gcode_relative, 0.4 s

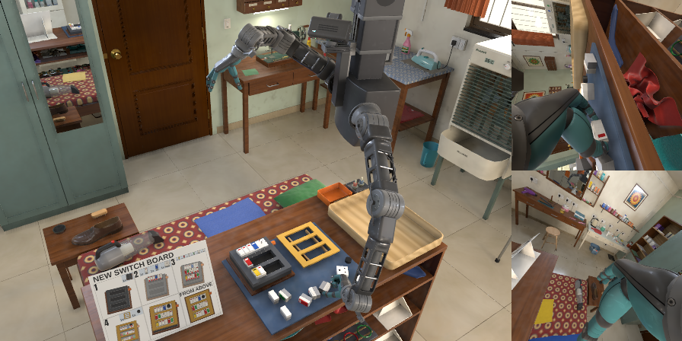R 586 39 688, 0 0 -100, 100 0 0, 96, tips 15 -12 123, 21 106 124, 4 106 125, -13 107 122. L 225 533 25, 62 -48 -62, 62 79 0, 25, tips 15 -18 125, 15 -74 125, 6 -43 73, -10 -40 65. Base. Camera 648 1582 1380, -10 -81 -58, -99 12 0

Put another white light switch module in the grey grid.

T2 G91 G1 X4.0 Y-1.1 Z24.6 A1.2 B1.0 C-2.5 S9.7
T2 M100 (thumb) 1.2 -9.3 -3.4
T2 M100 (index) 1.8 8.0 -2.5
T2 M100 (middle) 0.1 -0.1 -2.5
T2 M100 (ring) 0.0 -0.1 -2.3
